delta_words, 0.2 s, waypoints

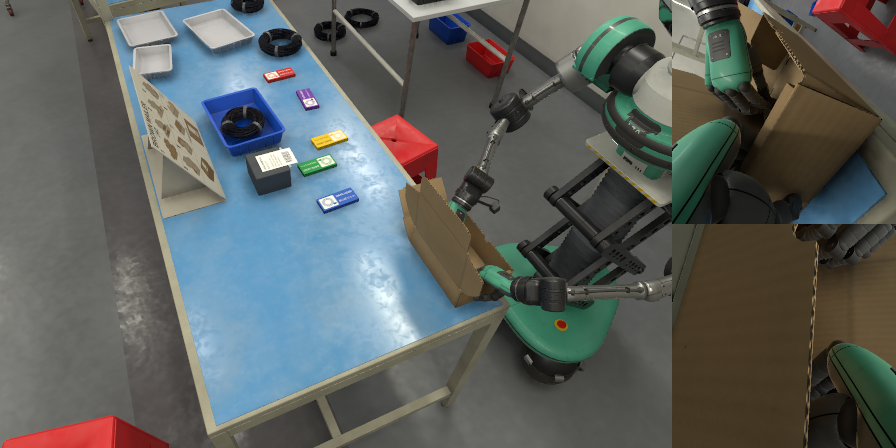R 280 1027 808, -61 79 5, -11 -3 -99, 0, tips 13 41 124, 17 53 124, 3 52 125, -12 50 121, -27 50 109. L 373 1015 635, -44 90 -1, 34 16 -93, 4, tips 16 -38 123, 21 -57 124, 4 -58 123, -13 -64 121, -27 -61 109. Base. Camera 1794, 1 76 65, 100 -1 0

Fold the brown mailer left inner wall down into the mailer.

R right 2 down 17 away 1 tipaway 1 tipright 1t507536481i503482492m501491495r500497499l500499500 L left 6 down 4 away 6 tipnear 6 ccw 2 tipleft 5 close 4t502472486i500509497m500503499r500502499l501501500 B500500500
